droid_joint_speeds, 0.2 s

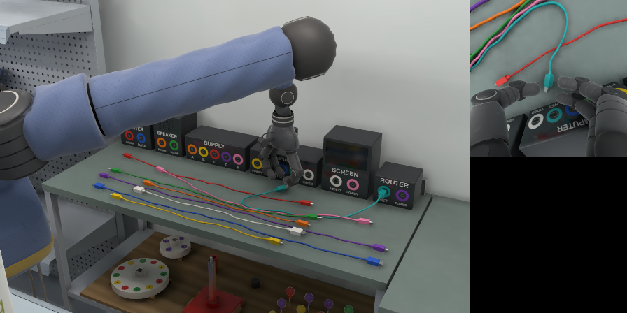R joints 107 38 -120 93 -69 12 69, 832 -287 38, 1 0 -100, 26 97 0, 27, tips 0 -25 158, 15 24 160, -15 24 160. Torso joints 676. Base. Camera -396 -1181 824, 68 60 -42, 65 -76 -2

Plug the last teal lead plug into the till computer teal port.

[-0.08, 0.02, 0.04, 0.05, 0.01, -0.07, 0.30, 0.82, 0.000, 0.000, 0.000, 0.000, 0.000, 0.000, 0.000, 0.000, 0.000, -0.001, 0.000, 0.000, 0.00]
